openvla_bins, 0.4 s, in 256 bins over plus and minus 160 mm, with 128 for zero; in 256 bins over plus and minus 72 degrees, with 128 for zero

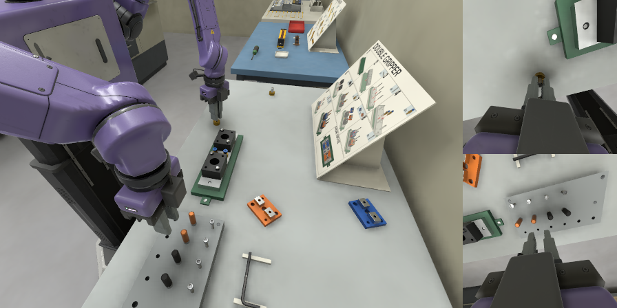R -117 119 385, 0 73 68, -27 65 -71, 19. L -55 -142 791, 0 73 68, -69 49 -53, 11. Base. Camera 471, 0 -73 -68

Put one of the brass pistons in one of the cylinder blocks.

128 128 128 128 128 128 52 128 116 117 128 128 128 0 128 128 128
